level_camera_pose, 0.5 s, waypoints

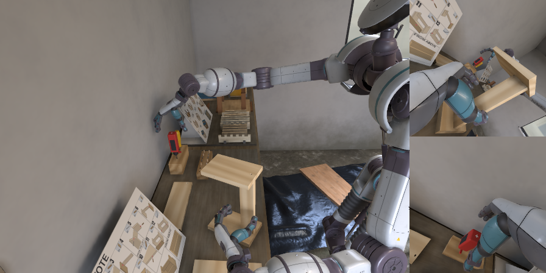R -229 614 1192, 0 100 -1, -99 0 14, 119, tips 21 -14 152, 30 130 153, 5 130 154. L 61 719 683, 56 1 83, 83 0 -56, 80, tips 21 -9 153, 30 -111 155, 6 -107 154. Base. Camera 1704, -5 49 87, 100 9 0
R443653548500600499401500514119t500500500i500500500m500500500 L515680421556501583583500444080t500500500i500500500m500500500 B500500500

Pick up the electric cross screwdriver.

R443653548500600499401500515119i500499500 L518680425556501583583500444074t500499500i500506500m500501501
